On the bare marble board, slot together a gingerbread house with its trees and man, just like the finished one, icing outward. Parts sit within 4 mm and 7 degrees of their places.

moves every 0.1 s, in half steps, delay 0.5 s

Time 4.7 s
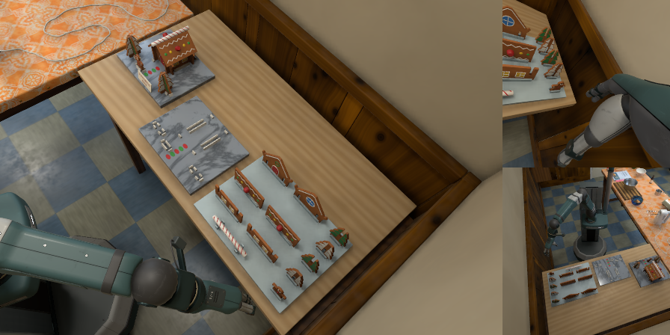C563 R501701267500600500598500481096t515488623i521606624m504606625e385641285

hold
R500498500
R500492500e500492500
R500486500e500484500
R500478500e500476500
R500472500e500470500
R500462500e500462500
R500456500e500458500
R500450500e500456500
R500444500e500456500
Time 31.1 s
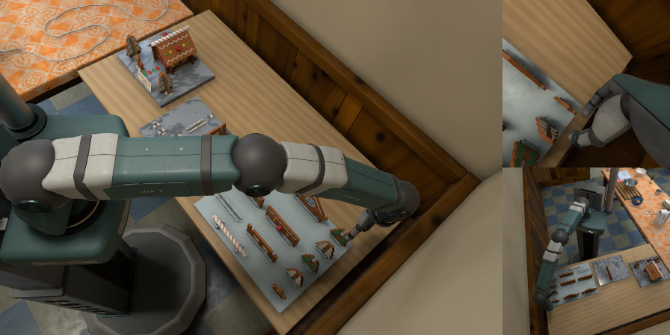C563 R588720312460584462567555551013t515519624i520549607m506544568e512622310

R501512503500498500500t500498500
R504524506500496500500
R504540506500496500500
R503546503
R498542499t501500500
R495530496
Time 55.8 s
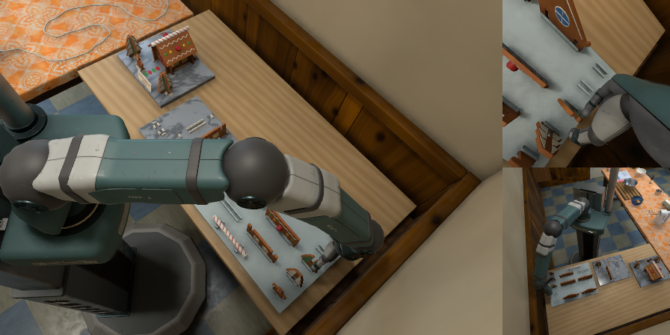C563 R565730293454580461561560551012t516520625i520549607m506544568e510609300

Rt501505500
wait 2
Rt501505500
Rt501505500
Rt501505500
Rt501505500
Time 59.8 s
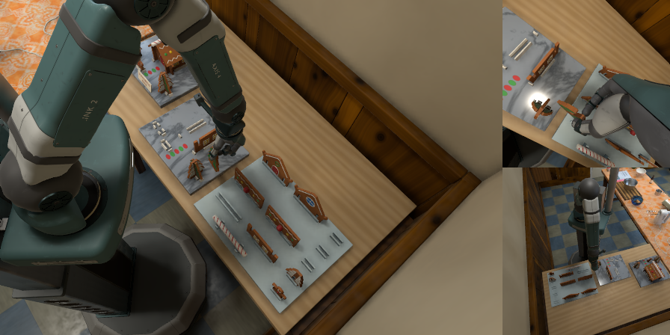C563 R494706358453583471570555545000t519535624i519550607m506544568e470564339

R399506594504496502500
R420530575504498502500
R446556551504498502500
R473574528
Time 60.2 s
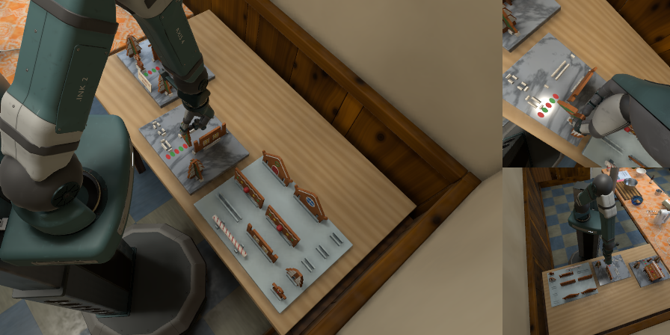C563 R473706378456585470567553551000t519535624i519550607m506544568e458564351

R491576511
R499560502
R500540500
R500520500
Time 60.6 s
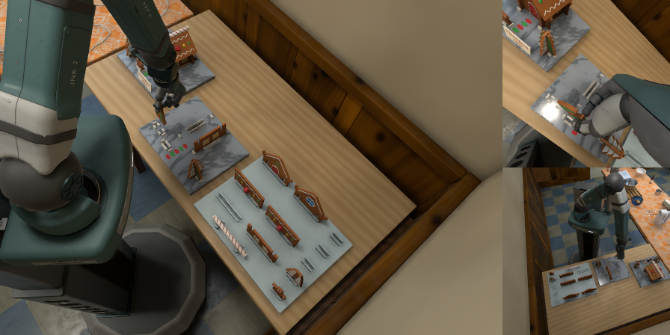C563 R450708398456584470564553555000t519535624i519550607m506544568e446568361

hold
hold
hold
R500506500503496499500
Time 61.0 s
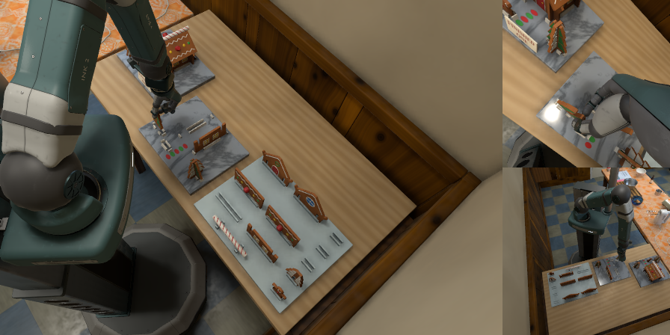C563 R447723402456585470564553556000t519535624i519550607m506544568e446579371

R497512501505492498500
R497518501
R497518501503496499500
R496516500
R496510500500498500500
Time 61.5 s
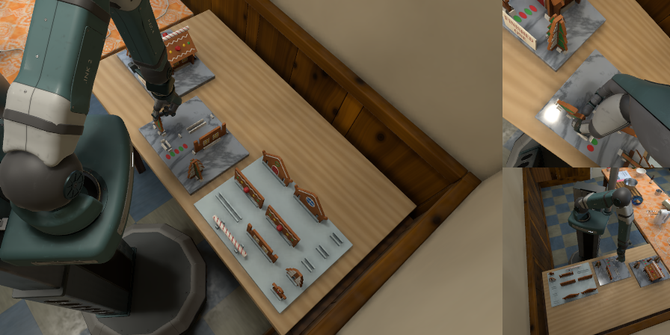C563 R447725402456585471564553556000t519535624i519550607m506544568e447581373

R496504500
R497502501
hold
hold
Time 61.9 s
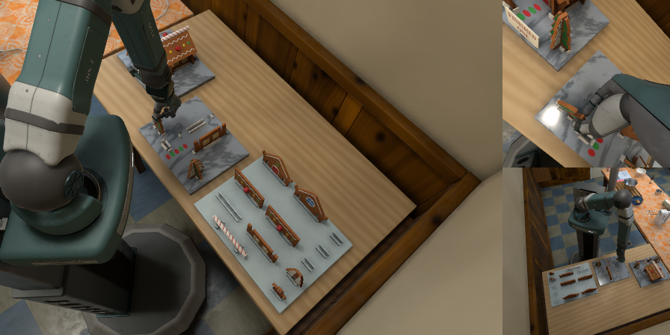C563 R446729402458586471562551560000t519535624i519550607m506544568e447584375

Rt500497501
Rt500498500
Rt500498500
Rt500498500
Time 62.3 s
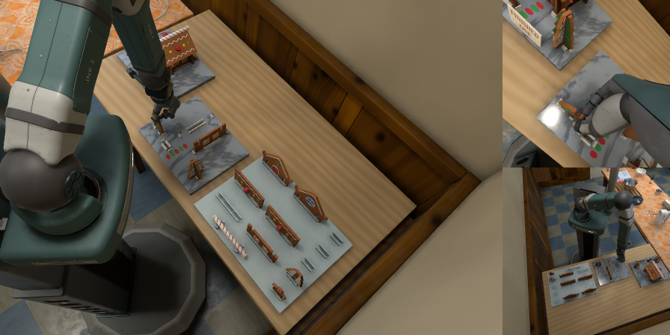C563 R445730402458586471561551561000t519535624i519550607m506544568e446585375

Rt500497501
Rt500497501
Rt500497501
Rt500498500
Rt500498500
Rt500498500
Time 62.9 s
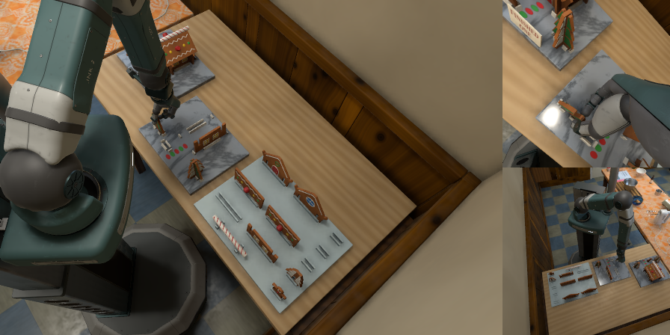C563 R445730402458586471561551561000t519533624i520549607m506544568e446585376

Rt500498500
Rt500498500
R500498500t496481499
R502488501t496481499
R504474500t497484499
R509452495
R516438483
R545452452498500499500
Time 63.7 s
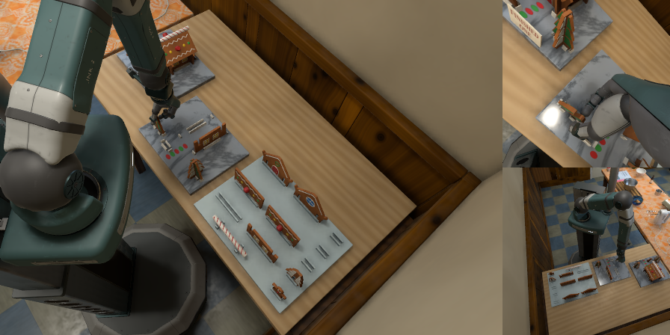C563 R445730402458586471561551561004t519527625i520549607m506544568e446585376

R574476418494502498500
R591492400494504498500
R596498393494504498500
R596500391494506498500
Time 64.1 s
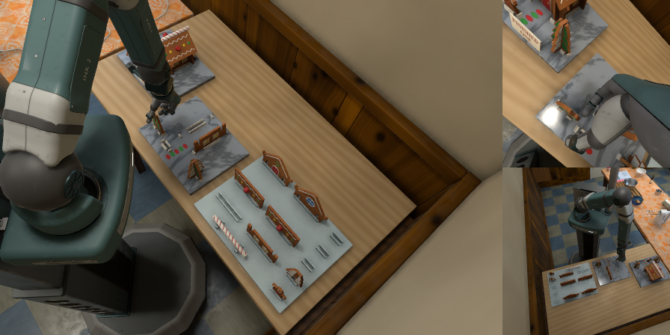C563 R447723402458586471562550561023t515509624i520549607m506544568e446581372

R596500391494508499500
R598500392494510499500
R601500391496510500500
R599498390496510500500
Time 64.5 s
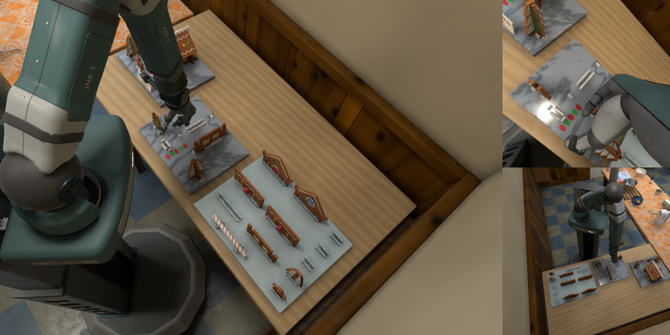C563 R462718385459586470564551558024t515508624i520549607m506544568e455573363

R599498390496510500500
R599500390495510502500
R597500389497508503500
R599500390497504501500
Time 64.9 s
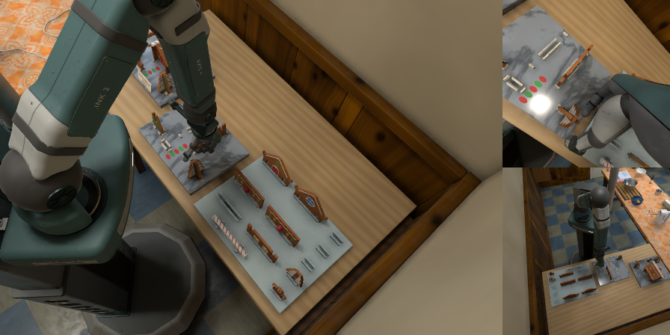C563 R481718363457585469567553552024t516508624i520549607m506544568e471572350

R596500391497502501500
R596500391497500503500
R598500394498496504500
R598500392499494502500
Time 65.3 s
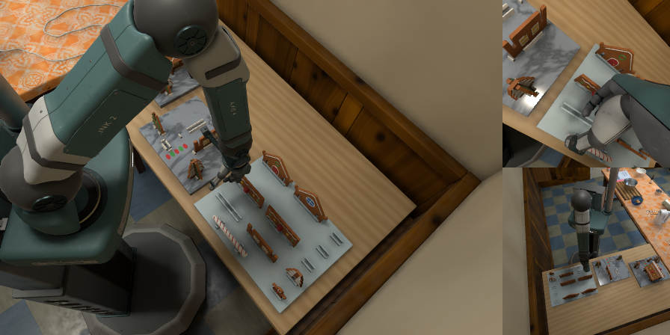C563 R501717341454583469570555545024t515508624i520549607m506544568e484572333

R598500394499492502500
R595498395499488502500
R593500399499486502500
R582502411499486502500
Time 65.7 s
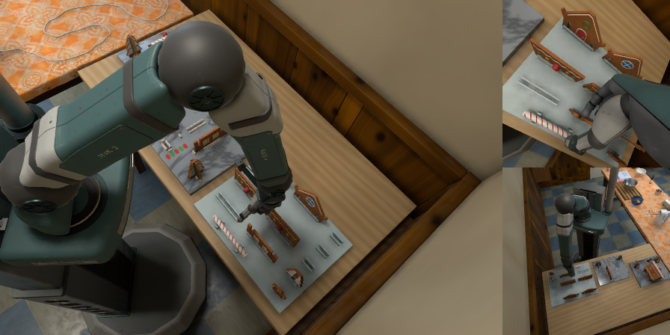C563 R521717318452582468570558543024t515508624i520549607m506544568e492576316

R566508426499488502500
R544516453500492500500
R520522478
R507514494
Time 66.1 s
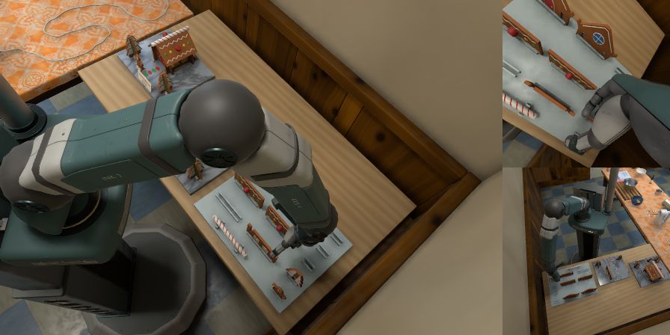C563 R541717296452580465565559547024t515508624i520549607m506544568e499583303

hold
hold
hold
Rt500508500
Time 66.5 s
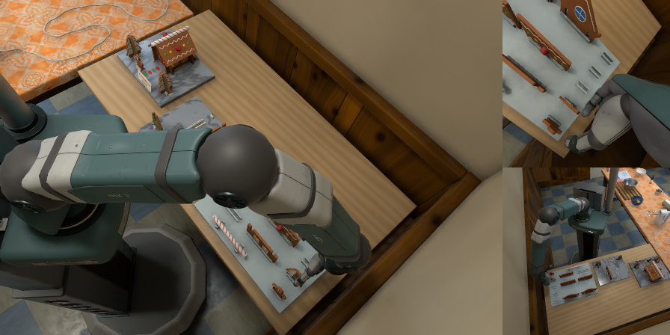C563 R553719283454580461561560551024t515508624i520549607m506544568e503593294

Rt500514500
Rt500513500
hold
Rt500504500
hold
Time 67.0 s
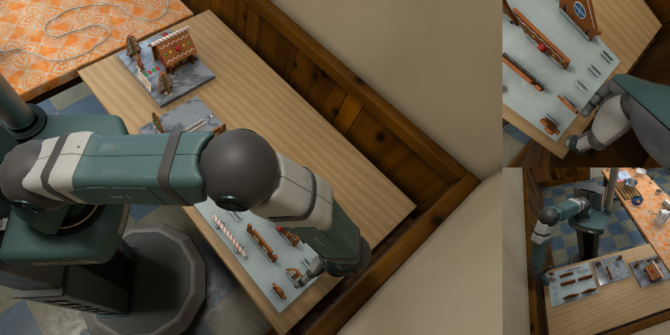C563 R553720283454580461561560551024t515508624i520549607m506544568e504595294

hold
hold
Rt500499500
hold
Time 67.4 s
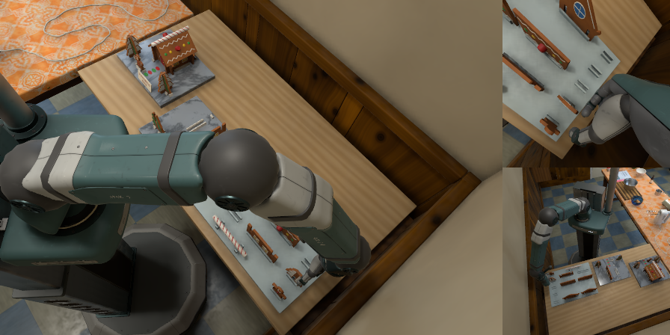C563 R553720283454580461561560551010t515522624i520549607m506544568e504595294

hold
R503512503t500498500
R505526504t500498500
R505540504
R501546503
R499540502500498500500
R499530502
R502516501
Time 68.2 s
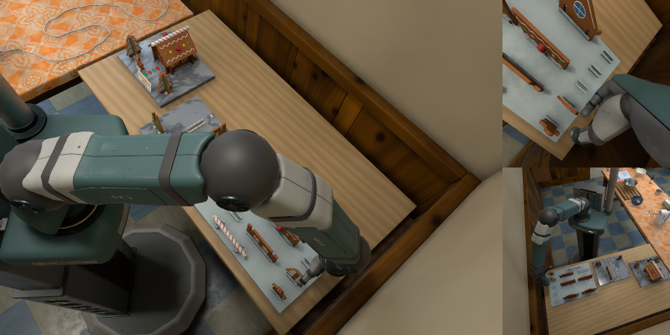C563 R554722283454580461561560551010t515521624i520549607m506544568e504595294

Rt501500500
hold
hold
Rt500498500
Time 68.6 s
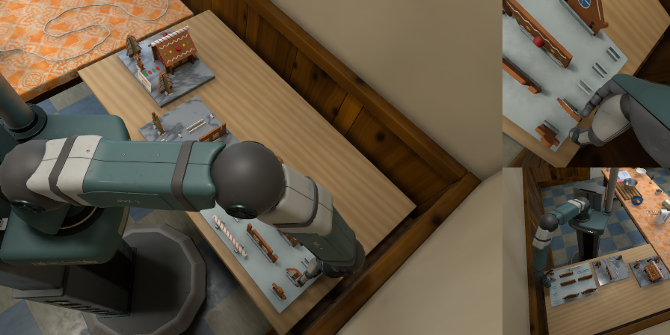C563 R554730283454580461561560552011t515520624i520549607m506544568e507602294

Rt502505500
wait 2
Rt501505500
Rt501505500
Rt501505500
Rt501505500
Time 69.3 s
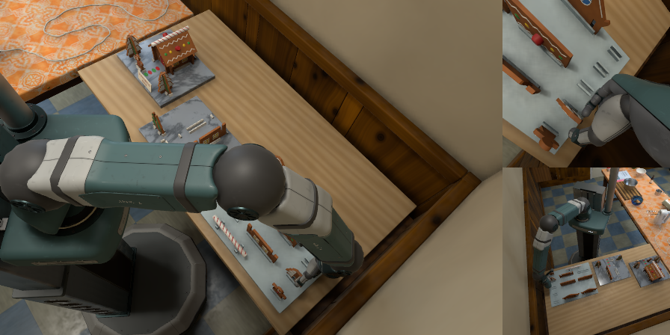C563 R554732283454580461561560552011t516520624i520549607m506544568e508604294

Rt501505499
Rt501505499
Rt501505499
Rt501505499
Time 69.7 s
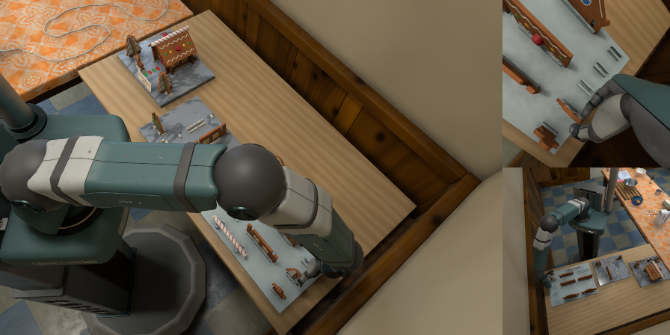C563 R554732283454580461561560552004t518527624i520549607m506544568e508604294

Rt501505499
R500496500t501505499
R500488500
R500468500
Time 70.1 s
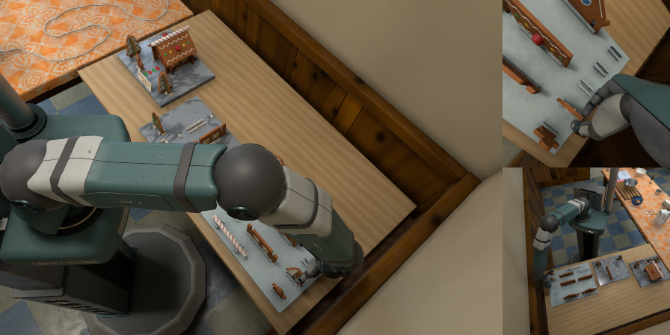C563 R554732283454580461561560552000t519533624i520549607m506544568e508604294

R498446504
R489422515500498500500
R473410532500494500500
R448422560500488500500
